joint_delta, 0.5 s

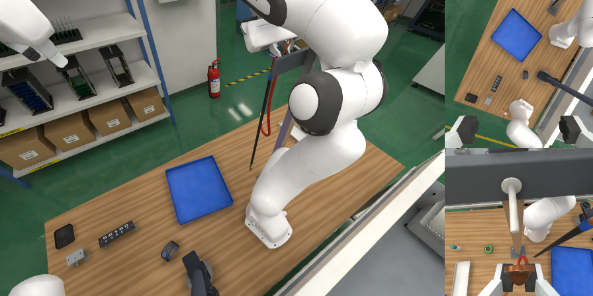R joints 26 -19 -36 93 -21 153 -192, 288 -510 1377, -78 6 -63, 9 100 0, 11. L joints 112 -25 -42 75 -11 107 -176, 336 39 1505, 0 -31 -95, -88 -46 15, 80. Camera -97 -41 1666, 51 -33 -79, -55 -84 0

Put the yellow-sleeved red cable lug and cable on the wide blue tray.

R495510496486515489510489
